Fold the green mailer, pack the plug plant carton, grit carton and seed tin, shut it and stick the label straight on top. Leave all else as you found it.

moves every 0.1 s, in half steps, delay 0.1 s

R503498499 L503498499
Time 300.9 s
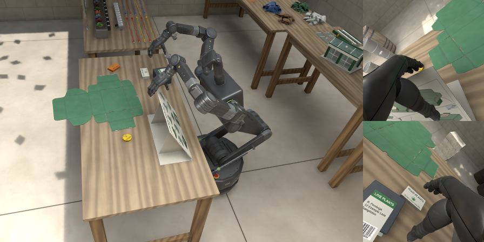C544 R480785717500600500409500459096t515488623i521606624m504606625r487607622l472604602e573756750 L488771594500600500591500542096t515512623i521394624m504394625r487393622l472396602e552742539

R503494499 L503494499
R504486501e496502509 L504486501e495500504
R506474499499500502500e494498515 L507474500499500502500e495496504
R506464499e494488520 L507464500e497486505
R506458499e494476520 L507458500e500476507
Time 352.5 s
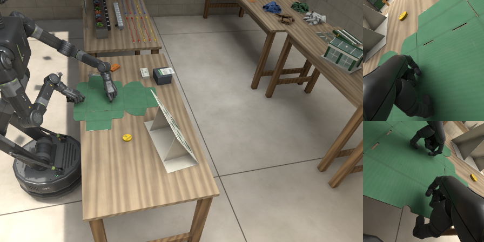C544 R352829618507600500600493502029t516517607i516578608m506543574r490540566l479539560e315792539 L402831635500600500453500588029t517483607i516423607m506456574r490460566l479461560e325770690

R518518505
R528504505506500499500
R520496499519500496500i499501500 Lt500501501
R512492494532502493500 L498522499
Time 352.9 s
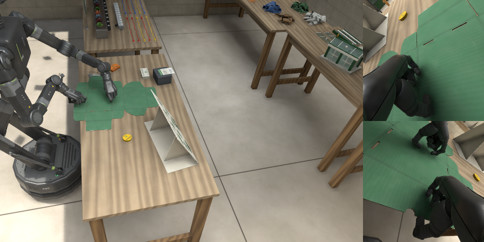C544 R354831619508600505600492501030t516515607i516577608m506543574r490540566l479539560e315792538 L403831635501600500453500588028t516483606i516422607m506456574r490460566l479461560e325770689

R508490491537502492500e484490443 Li500500501
R507492493536498493500e488486443
R507494497529486493500t500502499e498480443 L496522499499502502500t500502501
R506494502520474492500
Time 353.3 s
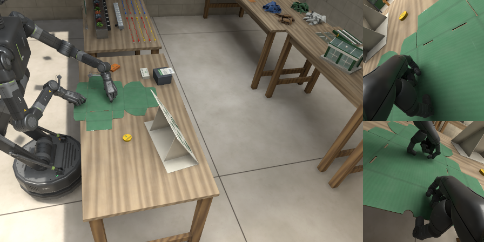C544 R354830619512595529599487501030t516515607i516577607m506543574r490540566l479539560e313789526 L403831634501600500454500589028t516483607i516422607m506456574r490460566l479461560e325770689

R505494503510468490500
R504492505505466489500t500503498
R505490506502466487500
R505486506499470480500
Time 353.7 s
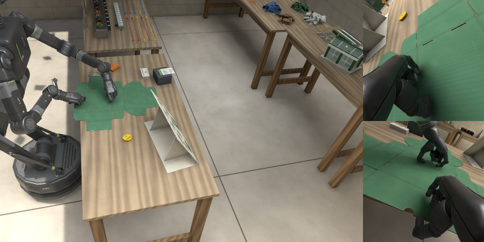C544 R354829620511593536595480523029t517516607i516577607m506543574r490540566l479539560e316785519 L403831634501600500454500589029t516483607i516423607m506456574r490460566l479461560e326770689

R504480508496480471500 Li500499502
R503470509491490464500e494504505 L496522502
R508460510489496463500e495508514
R515450510486498461500e500508517 Li499499501
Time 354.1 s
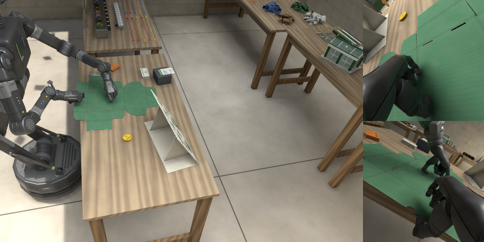C544 R354823622528590532586461534029t516517607i516577607m506543574r490540566l479539560e315785519 L403830634501600500454501589029t516483607i516423608m506456574r490460566l479461560e326770689

R526444511485500463500t499501499e507508522
R539442510486502468500e520504524
R555448511489502480500 Lt502502501
R568460508
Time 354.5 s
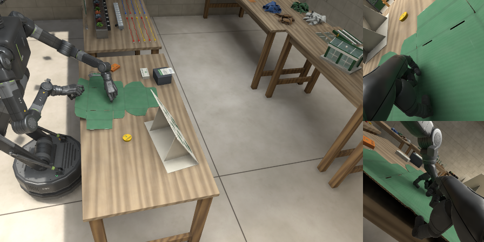C544 R360813623546585524577448538030t517516607i516577607m506543574r490540566l479539560e318786523 L403830634501600500454501589028t514483607i516423608m506456574r490460566l479461560e326770689

R573478499496506502500t497502499 L492524502501500503500t503503501
R578494486495508507500 Li499499501
R588506468494510513500e543476493 Lt504503501
R592516454493508514500e547468481
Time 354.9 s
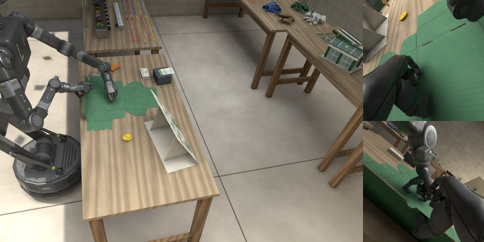C544 R374811621543588519581453536028t516517606i516577607m506543574r490540566l479539560e325783524 L403831634501600500454501589029t514483607i516423607m506456574r490460566l479461560e326770689

R586522450493506514500e539466476
R567524459494502513500 Lt505503500
R548520477496502509500 Li499498501
R514508490498496506500 Lt505502500
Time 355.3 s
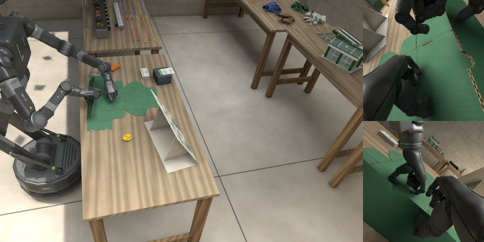C544 R387816614535592515585462535028t515518606i516577607m506543574r490540566l479539560e332778521 L403831634501600500454500589029t514483607i516423607m506456574r490460566l479461560e326770689

R467482494499484502500t499500500 Lt506502500
R424468491499474502500t499499500
R399480488497468505500e481474446 Lt506503500
R393498482494466505500t499494505i499504505e478472444 L492514502
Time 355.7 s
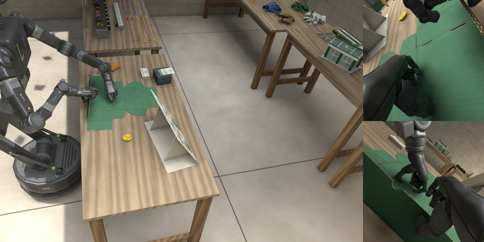C544 R375812612531593519580464548028t515517606i516577607m506543574r490540566l479539560e329774513 L403831634501600500454501589029t515483607i516423607m506456574r490460566l479461560e326770689

R408510468488468499500t499488512i499510513e477468442 L492496502t506503500
R419512456485468494500t500487516i499511517 L486484510499496502500t506503500
R429508451484470491500t499489513 L475484526500490500500t501501500
R435502446482470490500t501495507 L465490544500484500500t496499500i500501500
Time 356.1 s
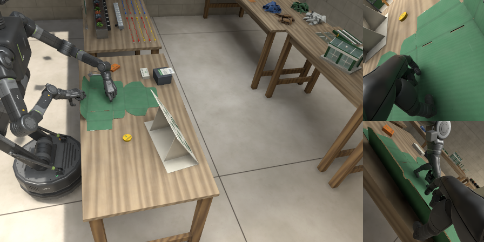C544 R358814604530594516566468568048t514504622i515590624m506543574r490540566l479539560e324767501 L401829636500600500452500588031t521485607i516421609m506456574r490460566l479461560e323771693

R450488439482470490500t503499502i501502501 L460496550500484500500i500501499
R473472430482468490500t503499501i500502501 L467502545498486499500
R508460428482470490500t502499500 L483512525i500501499
R528464427484470491500t499499500i500501500 L494520508
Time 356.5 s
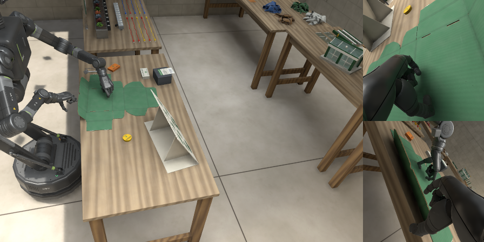C544 R353810590534593511547473584052t517501625i515592626m506543574r490540566l479539560e321751487 L394830644500600500444501583030t517484607i516422608m506456574r490460566l479461560e315773701

R522484423484470491500 L500524500
R504508417482470490500 L500522500
R490526420482470490500 Lt498499500
R488528436486476493500 L497524501499500502500
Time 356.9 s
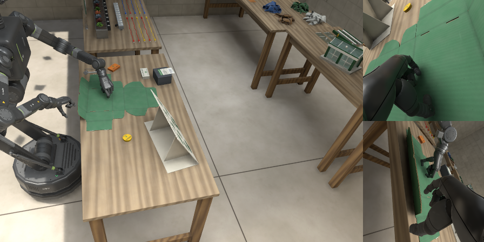C544 R354810573539592508526481595052t515502625i515592625m506543574r490540566l479539560e316733479 L395831645501600500443500583029t517484607i516423607m506456574r490460566l479461560e315773701

R495518465492486497500 L500522500499500502500
L500522500
hold
Lt498500500i500500501
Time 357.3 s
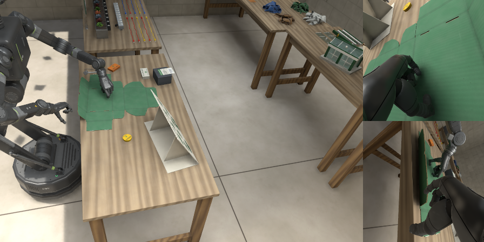C544 R353812569540592508520483597052t515501625i515592625m506543574r490540566l479539560e314730478 L395831645500600500443500582029t517483607i516423607m506456574r490460566l479461560e315773701

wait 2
R505500503
R507502505
Lt497500500
hold
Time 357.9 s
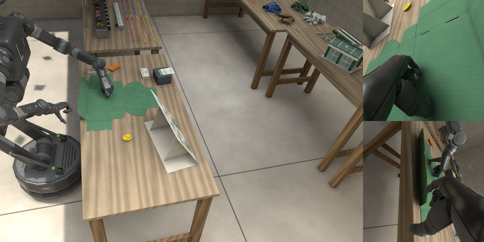C544 R354812569540592508520484597052t515501625i515592625m506543574r490540566l479539560e315731478 L395831644500600500443500582029t517484607i516423607m506456574r490460566l479461560e315773701

hold
R517518504 Lt497499500i500499501
R531538504
R541548504
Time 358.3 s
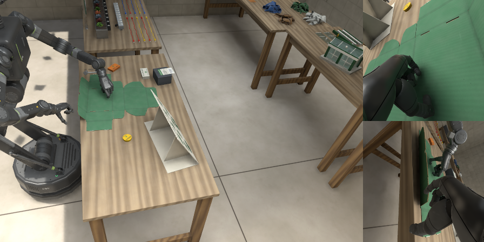C544 R356816569540592507520484597052t515501625i515592625m506543574r490540566l479539560e316734479 L395831644500600500443500582029t516484607i516423607m506456574r490460566l479461560e315773701

R544542503
R545516505496496502500 Li499498501
R550486505494490505500
R554468506493488510500
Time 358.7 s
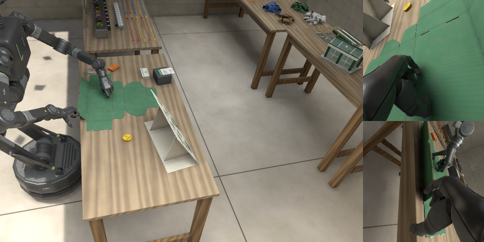C544 R365820570538592507517486598052t515501625i515592625m506543574r490540566l479539560e323736482 L395831644501600500443500582028t515483606i516424607m506456574r490460566l479461560e315773701

R558470511492488512500e561460520 Lt499501500
R561478520494488513500e568462528 Li499497502
R559484526495488514500e578458539
R557486527495488514500e585442549 Lt500502501i499496502
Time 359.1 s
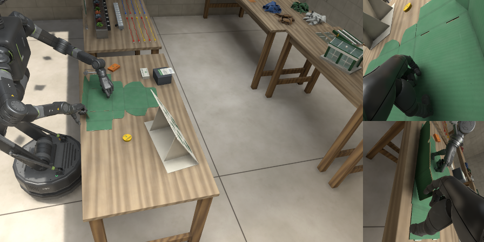C544 R376816573529595506509491599051t515502625i516591625m506543574r490540566l479539560e337727488 L395831644501600500443500582027t515483606i516424607m506456574r490460566l479461560e315773701

R552488524495490511500i499501500e584432558
R545490523493492510500e571446559
R537492528493490510500e549474546 Lt500502501i499495502
R527494531495488511500i499501500 Lt501502501
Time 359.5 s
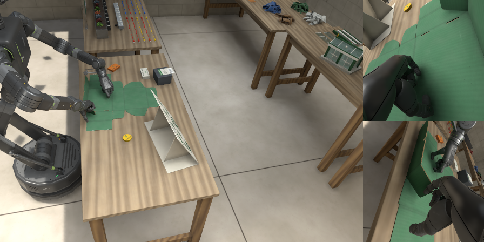C544 R384814578522598503502496600051t515502625i515592626m506543574r490540566l479539560e351717499 L395831644501600500443501582028t515483607i516423607m506456574r490460566l479461560e315773701

R526494533496488509500
R522496542495486511500
R516498557495480514500
R503504570495476514500
